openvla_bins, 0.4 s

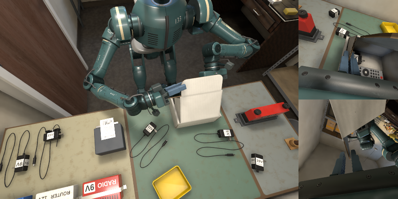R 128 -52 543, 93 -38 1, -17 -40 90, 17. L 304 -16 643, 15 97 19, -98 18 -13, 3. Base. Camera 679, 1 -44 -90

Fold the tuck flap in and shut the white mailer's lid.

138 123 129 127 129 129 38 128 128 128 128 128 128 8 128 128 128
